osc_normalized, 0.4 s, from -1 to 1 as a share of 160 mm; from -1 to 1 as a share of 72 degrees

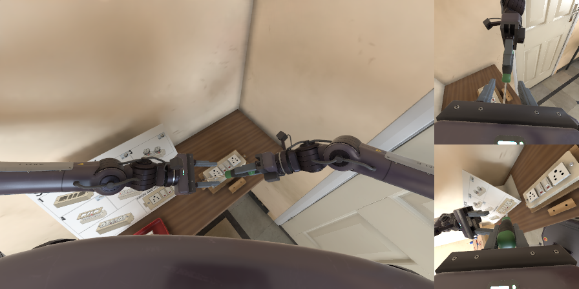R 387 -54 220, -1 83 -55, 17 -54 -82, 29. L 369 33 230, 27 -86 -43, -96 -18 -23, 49. Base. Head 4 57. Camera 125 5 771, 55 4 -84, 7 -100 0

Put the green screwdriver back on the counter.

[0.001, -0.003, -0.001, 0.000, 0.000, 0.000, 1.00, 0.079, -0.245, -0.139, -0.007, -0.008, -0.012, 0.10, 0.000, 0.000, 0.000, 0.000, 0.000]
